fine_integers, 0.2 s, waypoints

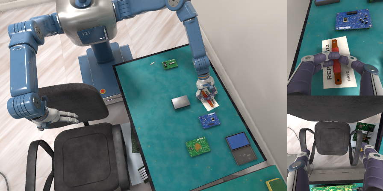R 658 -226 206, 0 0 -100, 0 100 0, 126, tips 0 -75 146, 12 74 147, -12 74 147. L 683 530 13, 60 18 -78, 2 -98 -21, 3, tips 0 16 132, 12 2 128, -12 -11 133. Camera 937 72 958, -37 11 -92, 29 96 0
65783,-22572,20580,-1,-31404,6,12610,0,-7489,14559,1152,7363,14674,-1151,7363,14674,68336,53050,1302,-27837,775,-9345,334,0,1612,13187,1152,206,12825,-1151,-1070,13288

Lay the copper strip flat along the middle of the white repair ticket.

65781,-22551,20610,0,-31404,7,12610,0,-7487,14560,1152,7360,14675,-1151,7360,14675,68404,53147,1095,-27803,475,-9293,0,0,814,12698,1151,181,12845,-1151,220,12597
